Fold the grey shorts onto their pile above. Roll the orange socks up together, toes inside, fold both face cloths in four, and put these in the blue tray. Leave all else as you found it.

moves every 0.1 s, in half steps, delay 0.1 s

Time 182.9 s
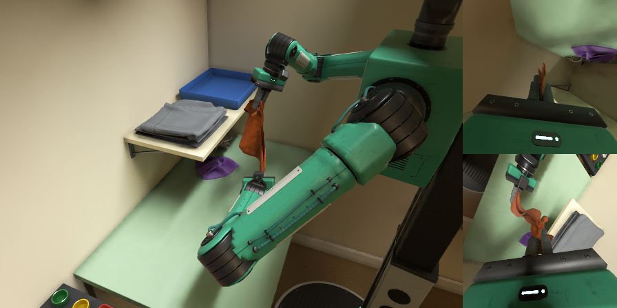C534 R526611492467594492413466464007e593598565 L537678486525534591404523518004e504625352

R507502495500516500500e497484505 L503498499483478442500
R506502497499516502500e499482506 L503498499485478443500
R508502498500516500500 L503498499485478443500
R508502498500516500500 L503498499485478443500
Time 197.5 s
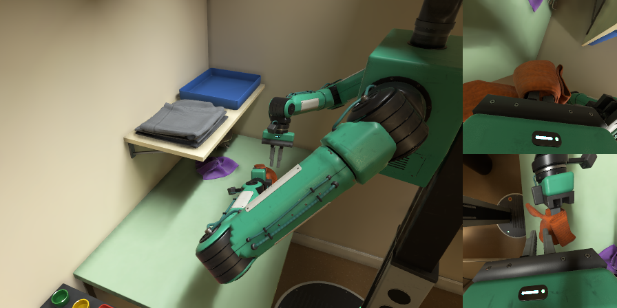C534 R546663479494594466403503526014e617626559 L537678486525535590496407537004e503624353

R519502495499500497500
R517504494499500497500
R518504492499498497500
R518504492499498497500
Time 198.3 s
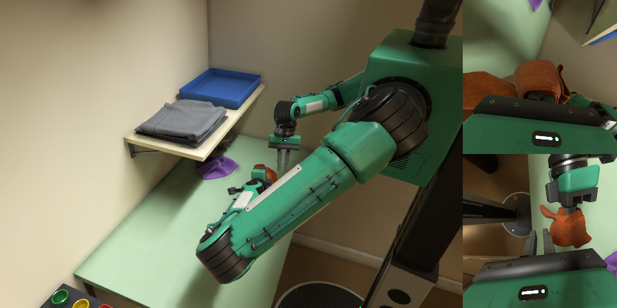C534 R553665476498594465403507524014e620627559 L537678486525535590497407537004e503624353

hold
hold
hold
hold
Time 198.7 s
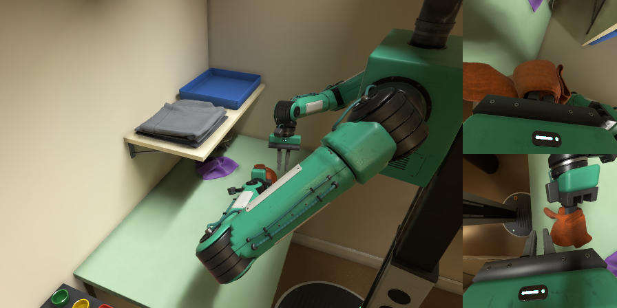C534 R553665476498594465403507525014e620627559 L537678486525535590497407537004e503624353

hold
hold
hold
hold
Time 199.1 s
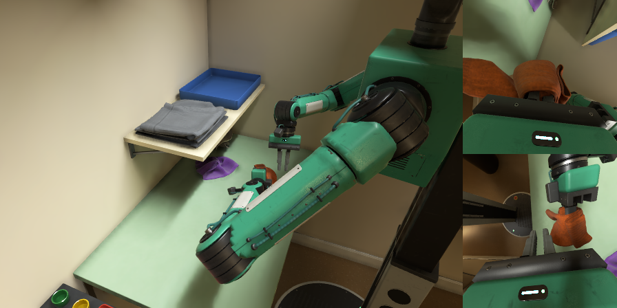C534 R553665476498594465403507525014e620627559 L537678486525535590497407537004e503624353

hold
hold
hold
hold
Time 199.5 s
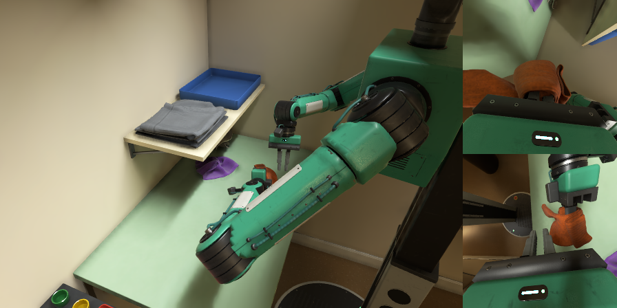C534 R553665476498594465403507525014e620627559 L537678486525535590497407537004e503624353

hold
hold
hold
hold
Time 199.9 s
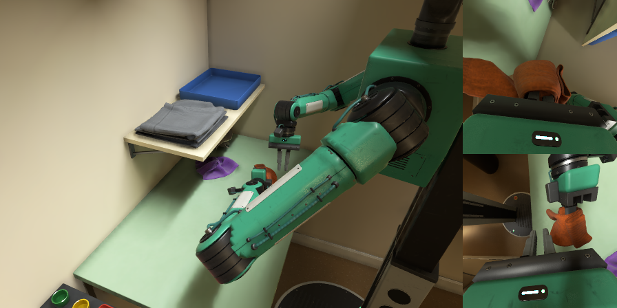C534 R553665476498594465403507525014e620627559 L537678486525535590497407537004e503624353

hold
hold
hold
hold
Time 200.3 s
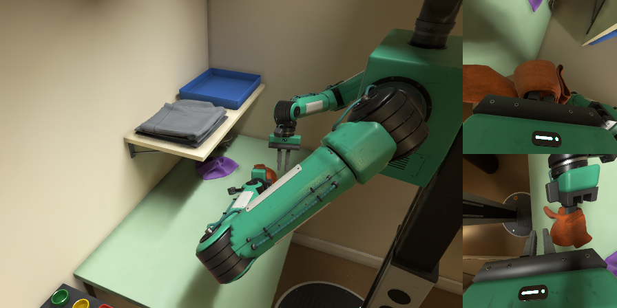C534 R553665476498594465403507525014e620627559 L537678486525535590497407537004e503624353

hold
hold
hold
hold
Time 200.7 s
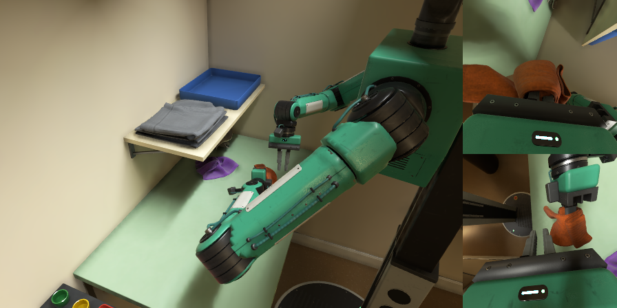C534 R553665476498594465403507525014e620627559 L537678486525535590497407537004e503624353

hold
hold
hold
hold
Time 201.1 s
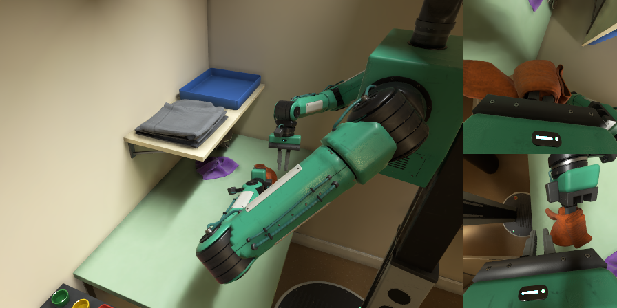C534 R553665476498594465403507525014e620627559 L537678486525535590497407537004e503624353

hold
hold
hold
hold
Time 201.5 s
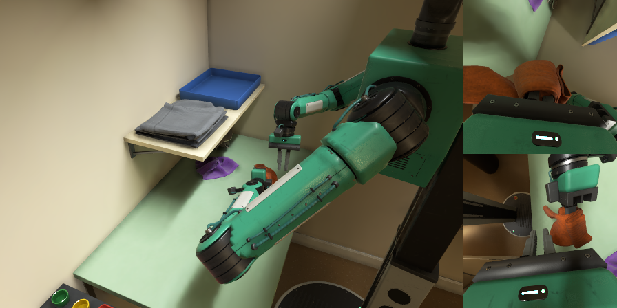C534 R553665476498594465403507525014e620627559 L537678486525535590497407537004e503624353

hold
hold
hold
hold
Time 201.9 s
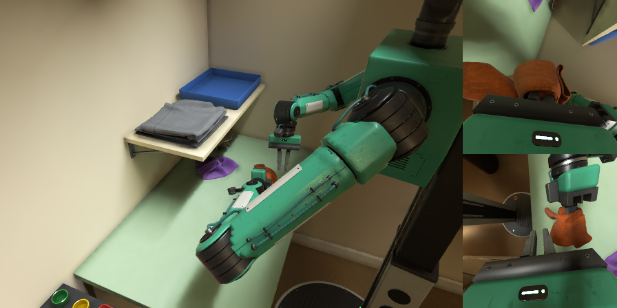C534 R553665476498594465403507525014e620627559 L537678486525535590497407537004e503624353

hold
hold
hold
hold
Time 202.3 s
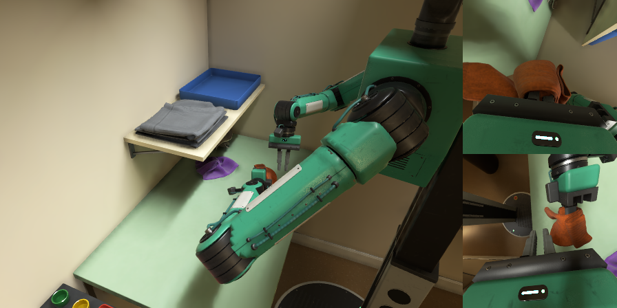C534 R553665476498594465403507525014e620627559 L537678486525535590497407537004e503624353

R502498501500500500540
R497494505501500503540
R491490511501500503540
R486484517501502505540e495484513
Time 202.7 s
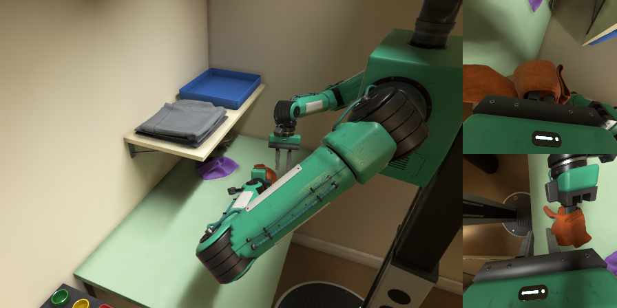C534 R552664477498594465403507525037e620627559 L537678486525535590497407537004e503624353

R480482523501502505540
R474484524502502508534
R468490523502502508500
R466496519
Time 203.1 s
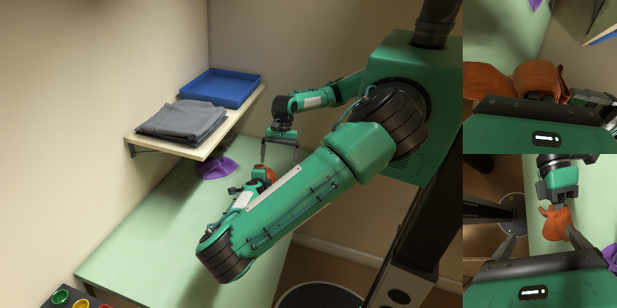C534 R548661481494594466403503526110e620624562 L537678486525535590497407537004e503624353

R463500516
R464504514
R467508513500502500500
R479520504
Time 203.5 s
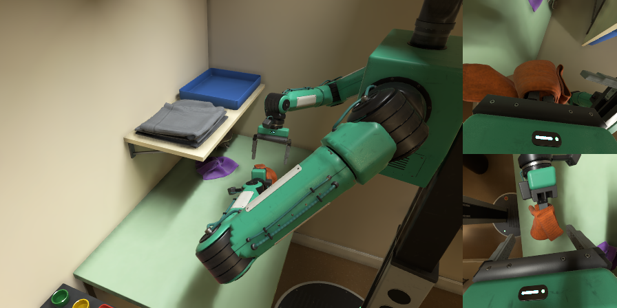C534 R540662485492594467404501526110e616623561 L537678486525535590497407537004e503624353

R490530494
R497536489
R498536487
R500528488
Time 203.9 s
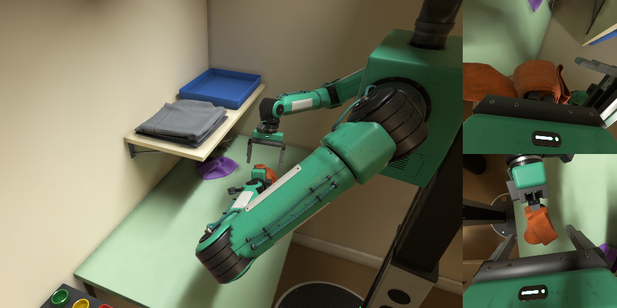C534 R536667485492594467404501527110e615625559 L537678486525535590497407537004e503624353

R502518489
R506508494
R514502496
R521498496
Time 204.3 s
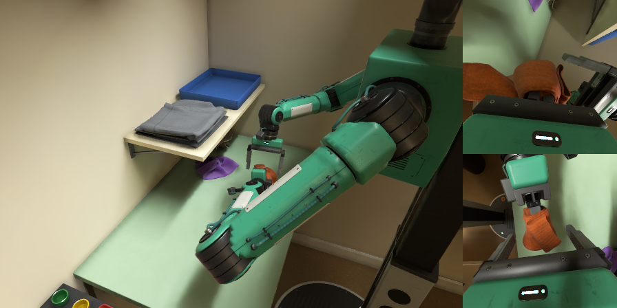C534 R536672483491594467404501527110e615628557 L537678486525535590497407537004e503624353

R525496493
R527496493e509496508
R528496495
R525492496
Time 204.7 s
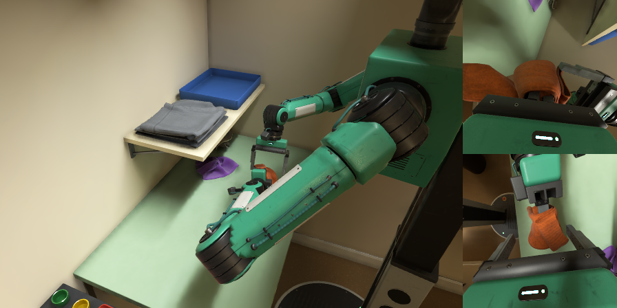C534 R541672482491594467404501527110e618628558 L537678486525535590497407537004e503624353

R525488496
R526490494
R526494494
R526496494
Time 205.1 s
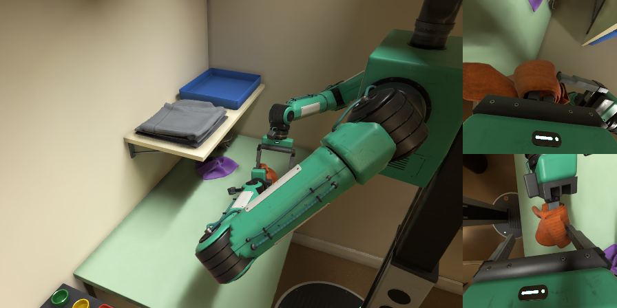C534 R546670481491594467404500527110e621627560 L537678486525535590497407537004e503624353

R526498494
R527498493
R527498493
R527498493
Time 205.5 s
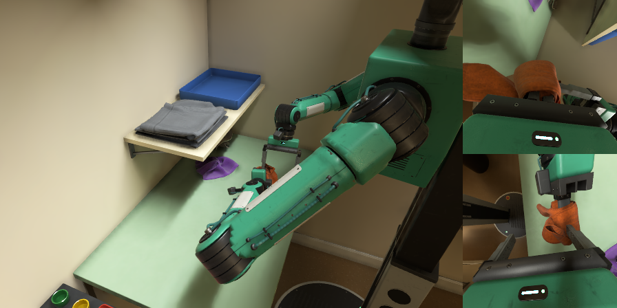C534 R551670480491594467404500527110e625627560 L537678486525535590497407537004e503624353

R526500492
R527500490
R528498491
R527498493
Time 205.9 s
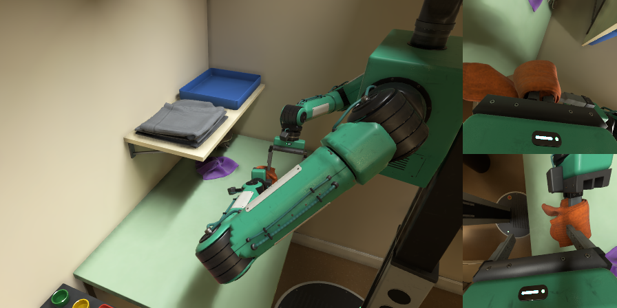C534 R556670478491594467404500527110e628628561 L537678486525535590497407537004e503624353

R527500493
R526500492
R526500492
R520500493e507494504
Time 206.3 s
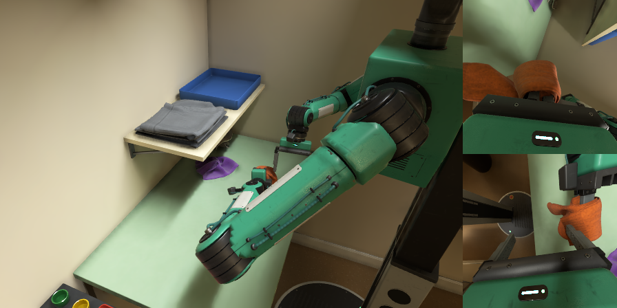C534 R562670477491594467404500527110e632629561 L537678486525535590497407537004e503624353

R515500495
hold
L501500498
R503498499
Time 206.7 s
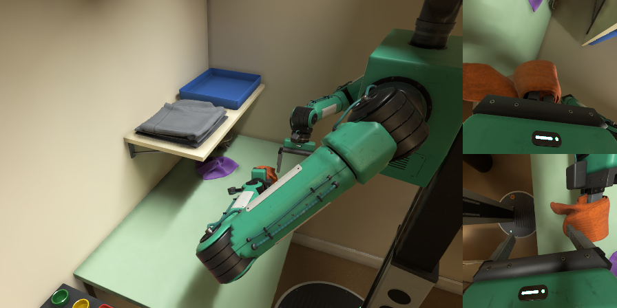C534 R565670476491594467404500527110e633628562 L537678486525535590497407537004e503624353

hold
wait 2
R500492504501502505500
R498486508505504512500
R497480512505506519500
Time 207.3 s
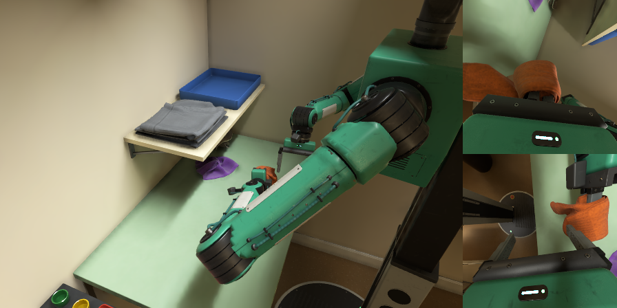C534 R564669476490594467404499528110e634628562 L537678486525535590497407537004e503624353

R495478513507508525500
R491478516509510528500
R489482515508512530500
R489486512506510529500e542512492
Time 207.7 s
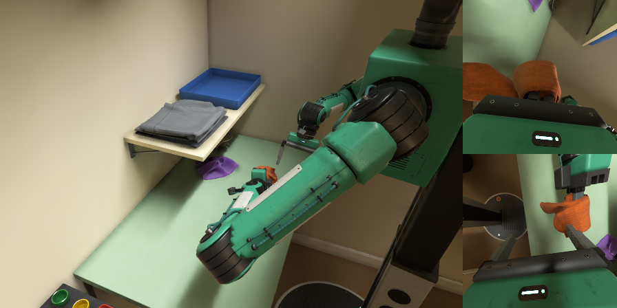C534 R563665480473592473407482532110e639627563 L537678486525535590497407537004e503624353

R487490511507510527500e547526479
R486494508507510527500e548534468
R484498507509512528500e551536463
R483500506509512528500e552536458
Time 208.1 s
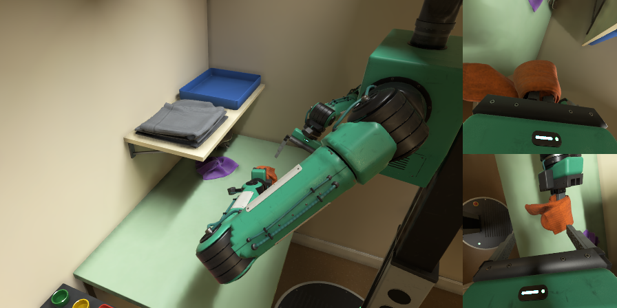C534 R560663482452586481416462538110e649631559 L537678486525535590497407537004e503624353

R481502505509510528500e553536452
R479506504509510528500e553538448
R480508502507510527500e551536444
R484506500506508522500e541528452 L503498499501498498500
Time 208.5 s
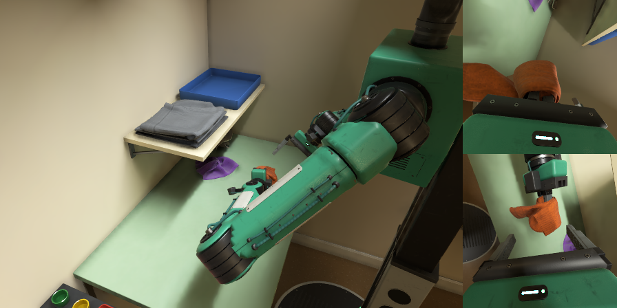C534 R555664484435575490429443541110e660639549 L537678486525535590497407537004e503624353

R488506500505504515500e528520463
R491506499502502508500e513516473 L501498498500500500500
R489510498e505516475
R482514499e501520470
